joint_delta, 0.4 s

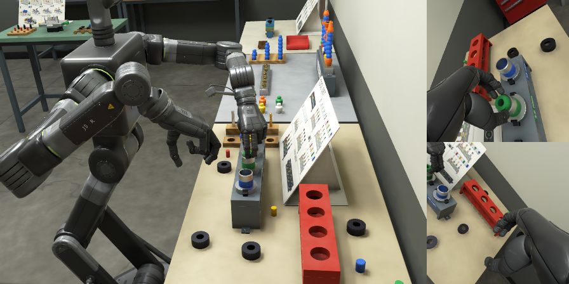R joints 135 99 -102 113 99 -86 -3, 332 -450 342, 0 0 -100, 94 34 0, 48, tips 15 15 124, 24 78 125, 6 79 126, -10 41 66, -21 39 60. L joints 79 17 -83 97 74 -57 10, 422 -102 172, 1 -1 -100, -33 94 -1, 29, tips 15 -24 124, 24 -69 126, 6 -68 125, -10 -42 56, -22 -42 51. Torso joints 379. Base. Camera 531 -1297 832, -16 87 -46, 99 14 -7

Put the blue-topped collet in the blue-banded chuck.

R500500500500500500500501t500500500i500500500m500500500r500500500l501500500 L500500500500500500500523t500510500i500489500m500488500r500501506l500502504 B500500500
